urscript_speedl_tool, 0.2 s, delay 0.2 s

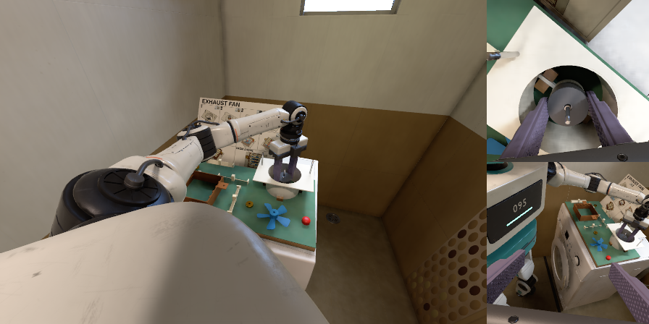R 289 95 -72, -58 58 56, 65 -8 76, 128. L 152 468 546, 0 100 0, 86 0 50, 56. Base. Head 63 36. Camera 537, 0 58 81, 100 0 0

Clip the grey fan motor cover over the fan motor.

speedl(in_tool([0.000, 0.000, 0.000, 0.00, 0.00, 0.00]), a=5) # right
rq_move(0) # right
speedl(in_tool([0.000, 0.000, 0.033, 0.00, 0.00, 0.00]), a=5) # left
rq_move(162) # left
set_base([0.000, 0.000, 0.00])
set_head([0.00, 0.00])
